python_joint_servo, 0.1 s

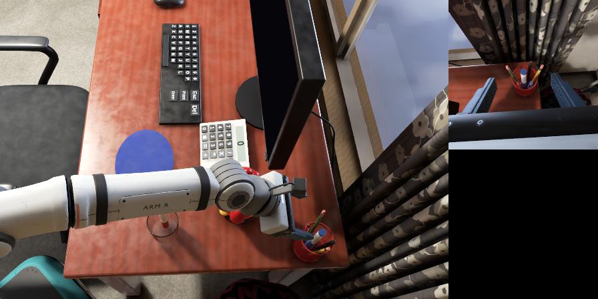R joints 32 45 63 -24 28 29, 738 -482 1009, 49 -54 -68, -71 -70 4, 80. Torso joints 415. Camera 422 -492 1752, 38 27 -89, 67 -74 6
arm.servo_j([0.566, 0.786, 1.103, -0.428, 0.490, 0.510])
arm.gripper.move(0.080)
torso.move(0.415)

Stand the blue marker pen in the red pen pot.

finish()
